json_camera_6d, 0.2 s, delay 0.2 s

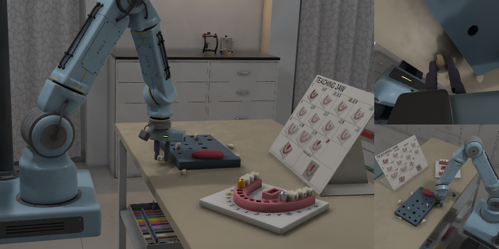R -86 96 1637, -4 97 23, 97 9 -21, 18. Base. Camera 494, 3 -97 -23
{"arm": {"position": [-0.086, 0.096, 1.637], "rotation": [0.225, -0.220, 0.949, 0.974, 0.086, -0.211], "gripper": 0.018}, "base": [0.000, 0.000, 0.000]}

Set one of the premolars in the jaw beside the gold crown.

{"arm": {"position": [-0.086, 0.096, 1.633], "rotation": [-0.273, -0.233, 0.933, 0.961, -0.028, 0.274], "gripper": 0.010}, "base": [0.000, 0.000, 0.000]}
